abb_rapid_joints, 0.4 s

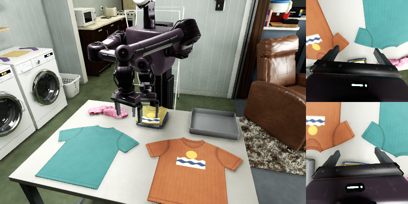R joints 90 -10 -95 93 -78 -29 -14, 415 184 924, 45 21 -87, 42 -91 0, 110. L joints 123 27 -127 87 -71 30 145, 550 185 999, 0 0 -100, 0 -100 0, 110. Torso joints 704. Base. Camera 1136 665 1513, -74 -44 -51, -51 86 -1
T_ROB_R: MoveAbsJ [90.4,-10.2,-94.5,92.7,-78.4,-29.0,-13.9], vmax, fine, tool0;
T_ROB_R: g_MoveTo 110.0;
T_ROB_L: MoveAbsJ [123.3,26.9,-126.9,86.8,-71.3,30.2,145.3], vmax, fine, tool0;
T_ROB_L: g_MoveTo 110.0;
Set_torso [703.5];
Set_base [0.0,0.0,0.0];

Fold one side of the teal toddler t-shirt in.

T_ROB_R: MoveAbsJ [90.5,-10.4,-94.5,92.8,-78.6,-29.1,-13.6], vmax, fine, tool0;
T_ROB_L: MoveAbsJ [123.4,27.2,-126.8,87.3,-71.3,30.0,145.4], vmax, fine, tool0;
Set_base [72.2,6.2,-5.1];
